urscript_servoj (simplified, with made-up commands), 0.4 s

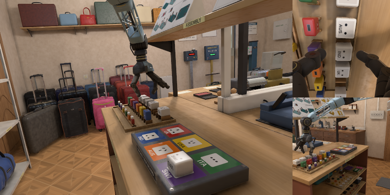R joints 25 93 59 69 96 -60 -117, 862 57 109, 3 -2 -100, 94 -34 4, 65, tips 0 -45 175, 30 122 159, 0 43 178, -30 125 157. Torso joints 882. Camera 247 -771 304, 58 78 -21, 79 -61 -9
servoj([0.4387, 1.6314, 1.0360, 1.2011, 1.6742, -1.0396, -2.0358])
rq_move(147)
set_thumb([0.000, -0.045, 0.175])
set_index([0.030, 0.122, 0.159])
set_middle([0.000, 0.043, 0.178])
set_ring([-0.030, 0.125, 0.157])
set_torso([0.882])

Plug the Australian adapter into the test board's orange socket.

servoj([0.3374, 1.6739, 1.0557, 1.0595, 1.6989, -1.0588, -2.0710])
rq_move(145)
set_index([0.030, 0.125, 0.156])
set_ring([-0.030, 0.126, 0.157])
